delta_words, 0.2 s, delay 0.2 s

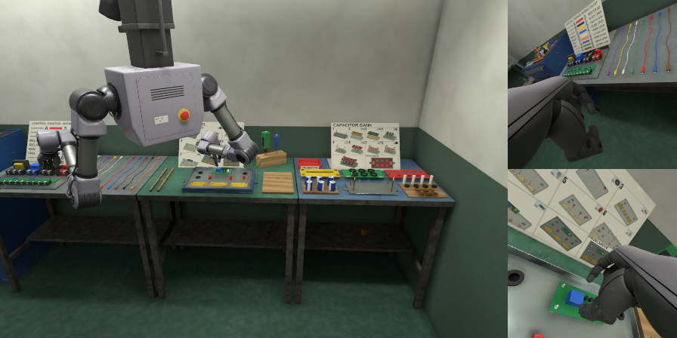R -215 718 1744, 5 100 4, 30 -5 95, 22, tips 15 20 125, 23 72 126, 5 43 74, -11 40 66, -27 38 59. L -891 592 1316, 0 100 -1, 66 0 -75, 9, tips 15 -29 108, 22 -63 110, 5 -44 74, -11 -40 66, -27 -38 60. Base. Camera 1599, 0 40 92, 100 1 0

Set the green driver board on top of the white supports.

R up 12 away 1 tipaway 0 close 1t500501500i500500500m500500500r500500500l499500499 L right 0 close 1t500499500i500500500m500500499r500500499l500500500 B500500500
